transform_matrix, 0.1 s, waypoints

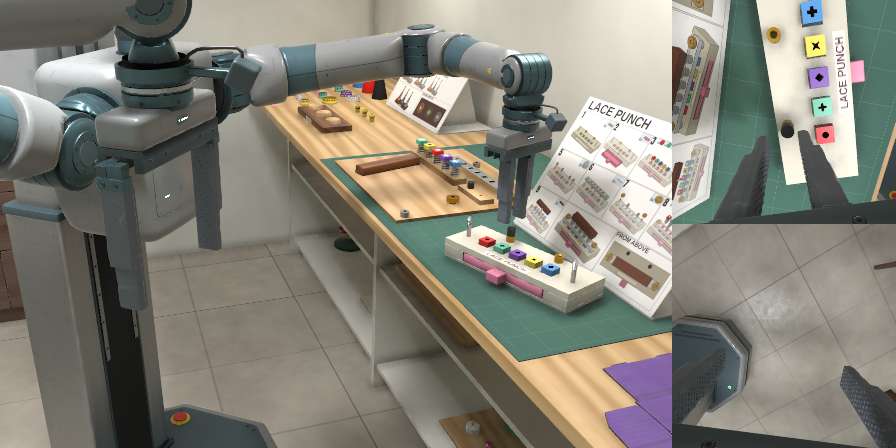R 400 -451 1072, 0 0 -100, 0 -100 0, 128. L 656 263 893, 0 0 -100, -55 -84 0, 32. Base. Camera 774 -987 1382, -32 86 -39, 94 35 0
right matrix: 1.000 0.001 -0.003 0.400 0.001 -1.000 0.003 -0.451 -0.003 -0.003 -1.000 1.072; gripper: 0.128
left matrix: 0.837 -0.547 0.003 0.656 -0.547 -0.837 0.003 0.263 0.001 -0.004 -1.000 0.893; gripper: 0.032
base: 0.000 0.000 0.000

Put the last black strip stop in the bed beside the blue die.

right matrix: 1.000 0.001 -0.001 0.400 0.001 -1.000 0.001 -0.450 -0.001 -0.001 -1.000 1.072
left matrix: 0.836 -0.548 0.015 0.637 -0.548 -0.836 -0.002 0.311 0.013 -0.007 -1.000 0.904
base: 0.000 -0.001 0.000
